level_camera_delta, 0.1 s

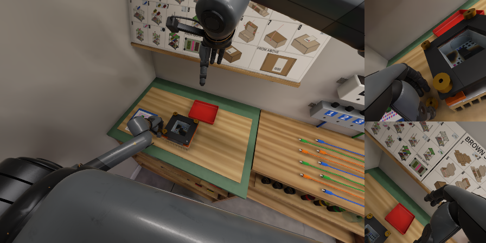R 77 260 378, 0 100 0, 27 0 96, 96, tips 17 -13 122, 29 106 123, 6 107 125, -18 107 121. L -139 664 390, 1 100 0, -28 0 -96, 31, tips 17 -22 124, 26 -69 124, 6 -69 124, -13 -42 58. Base. Head 16 56. Camera 714, 0 83 56, 100 0 0

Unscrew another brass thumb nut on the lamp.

R500500500 L502465497500520500505t500502500i501497500m500497500r500502507 B500500500
